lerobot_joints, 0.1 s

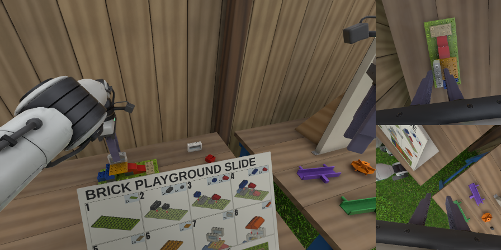R joints 127 48 -110 85 -66 101 -31, 481 -304 323, 0 0 -100, 91 -41 0, 38. L joints 99 -10 126 46 58 73 -97, 617 329 88, -1 0 -100, -93 -38 1, 28. Torso joints 284. Base. Camera 159 10 552, 83 9 -56, 11 -99 0
{"right_j1.pos": 127.2, "right_j2.pos": 47.7, "right_j3.pos": -109.7, "right_j4.pos": 84.8, "right_j5.pos": -66.4, "right_j6.pos": 101.0, "right_j7.pos": -30.9, "right_grip.pos": 30, "left_j1.pos": 99.2, "left_j2.pos": -9.7, "left_j3.pos": 126.2, "left_j4.pos": 46.3, "left_j5.pos": 58.3, "left_j6.pos": 73.1, "left_j7.pos": -96.6, "left_grip.pos": 22, "t1.pos": 284.1, "forward.pos": 0.0, "left.pos": 0.0, "turn_left.pos": 0.0}

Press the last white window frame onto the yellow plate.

{"right_j1.pos": 127.2, "right_j2.pos": 47.8, "right_j3.pos": -109.7, "right_j4.pos": 84.9, "right_j5.pos": -66.4, "right_j6.pos": 101.0, "right_j7.pos": -30.9, "right_grip.pos": 30, "left_j1.pos": 103.0, "left_j2.pos": -11.3, "left_j3.pos": 125.7, "left_j4.pos": 49.9, "left_j5.pos": 57.9, "left_j6.pos": 74.9, "left_j7.pos": -97.9, "left_grip.pos": 22, "t1.pos": 284.2, "forward.pos": 0.0, "left.pos": 0.0, "turn_left.pos": 0.0}
